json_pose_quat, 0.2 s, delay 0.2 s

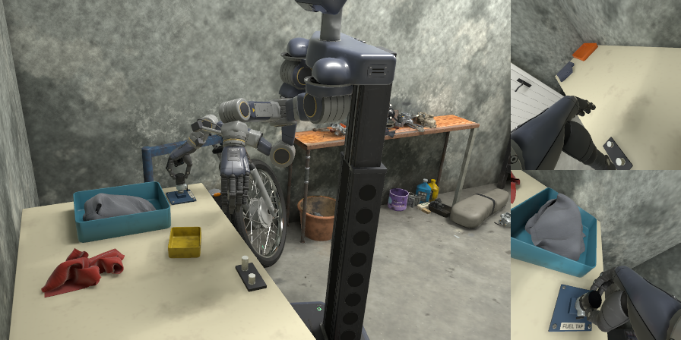R 513 -259 878, -1 -1 -100, 100 -7 -1, 28, tips 15 27 124, 24 70 125, 6 69 125, -10 42 56, -22 42 51. L 355 282 1050, 5 -2 -100, -1 -100 2, 96, tips 15 12 123, 21 -106 124, 4 -106 125, -13 -107 122, -28 -104 102. Base. Camera 401 1377 1602, -10 -91 -39, -99 10 3
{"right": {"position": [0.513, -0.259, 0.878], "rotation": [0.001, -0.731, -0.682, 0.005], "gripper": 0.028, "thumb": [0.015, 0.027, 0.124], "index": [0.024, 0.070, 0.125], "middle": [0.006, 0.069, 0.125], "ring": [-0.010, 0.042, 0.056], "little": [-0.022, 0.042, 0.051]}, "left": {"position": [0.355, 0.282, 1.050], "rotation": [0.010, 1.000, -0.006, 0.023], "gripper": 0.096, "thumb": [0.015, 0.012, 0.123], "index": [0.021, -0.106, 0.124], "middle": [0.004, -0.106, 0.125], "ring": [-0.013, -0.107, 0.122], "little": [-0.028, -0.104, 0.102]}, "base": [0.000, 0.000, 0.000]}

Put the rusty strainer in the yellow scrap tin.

{"right": {"position": [0.514, -0.258, 0.881], "rotation": [0.001, -0.407, -0.914, 0.001], "gripper": 0.013, "thumb": [0.016, 0.052, 0.115], "index": [0.022, 0.055, 0.121], "middle": [0.006, 0.056, 0.120], "ring": [-0.011, 0.042, 0.056]}, "left": {"rotation": [0.010, 1.000, -0.005, 0.024]}}
